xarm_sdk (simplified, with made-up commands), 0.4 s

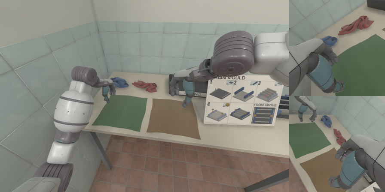R 602 -110 261, -2 1 -100, 90 44 -2, 60, tips 21 18 153, 30 98 154, 6 98 154. L 762 290 99, -1 -5 -100, -100 8 1, 60, tips 21 -18 153, 30 -99 155, 6 -98 154. Base. Head 6 40. Camera 211 8 588, 76 8 -64, 10 -100 0
right.set_servo_cartesian([602.2, -109.8, 260.5, -178.9, -0.9, 115.8])
right.set_gripper_position(429)
right.move_thumb(21.2, 17.8, 152.8)
right.move_index(30.2, 98.1, 154.1)
right.move_middle(5.7, 98.3, 154.4)
left.set_servo_cartesian([762.2, 289.6, 99.0, 179.7, -3.0, -94.4])
left.set_gripper_position(429)
left.move_thumb(21.2, -18.0, 153.2)
left.move_index(29.6, -98.5, 154.6)
left.move_middle(6.0, -98.3, 154.3)
base.move(0.0, 0.0, 0.0)
head.move(5.6, 40.1)

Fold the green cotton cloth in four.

right.set_servo_cartesian([642.7, -44.7, 204.2, -179.4, -0.4, 105.9])
right.set_gripper_position(425)
right.move_thumb(21.3, 17.7, 152.8)
left.set_servo_cartesian([757.6, 304.3, 81.4, 179.4, -1.4, -93.9])
left.move_thumb(21.4, -17.5, 153.3)
left.move_index(29.6, -98.4, 154.2)
left.move_middle(6.0, -98.2, 154.5)
base.move(0.1, 0.2, 0.0)
